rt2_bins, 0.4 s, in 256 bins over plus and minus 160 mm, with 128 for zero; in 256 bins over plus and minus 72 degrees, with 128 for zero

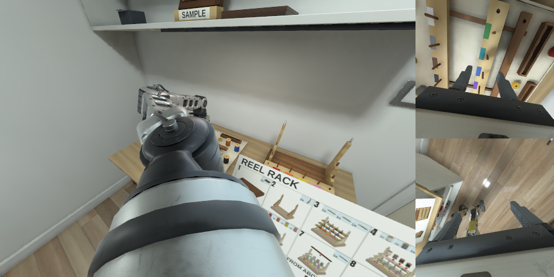R 386 -314 264, 0 0 -100, 0 -100 0, 110. L 127 723 89, 0 0 -100, 71 70 0, 55. Base. Head 80 37. Camera 55 86 561, 14 79 -60, 98 -17 0

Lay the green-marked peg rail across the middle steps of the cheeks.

0 128 128 128 128 128 128 0 128 128 122 128 128 128 127 128 128 128 128 128
